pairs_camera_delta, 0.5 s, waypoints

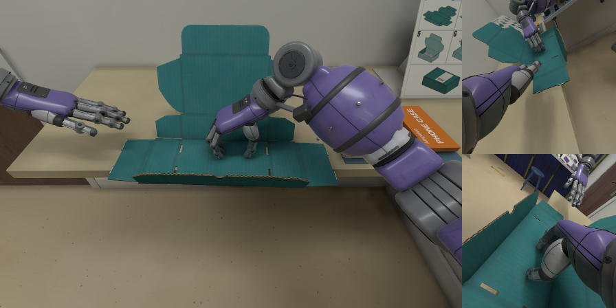R 7 -3 504, 0 68 74, -100 1 -1, 45, tips 18 17 124, 21 78 125, 4 77 125, -12 78 122. L -326 -28 484, 9 67 74, -97 24 -10, 29, tips 55 -104 74, 26 -143 97, 4 -153 102, -18 -145 97. Base. Head 0 47. Camera 1143, 0 -68 -73

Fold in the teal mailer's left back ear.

R: position x=+2 y=+9 z=+9 rotation rx=-0.3 ry=+0.2 rz=+0.1 grip=+1 thumb thumb_x=-1 thumb_y=+0 thumb_z=+1 index index_x=-1 index_y=+0 index_z=+0 middle middle_x=-1 middle_y=+1 middle_z=+1 ring ring_x=+0 ring_y=+0 ring_z=+0 | L: position x=-6 y=-6 z=+8 rotation rx=+0.1 ry=-0.5 rz=+0.6 grip=+1 thumb thumb_x=+0 thumb_y=+0 thumb_z=+0 ring ring_x=+0 ring_y=+0 ring_z=+0 | base forward=+0 left=+0 turn_left=+0.0
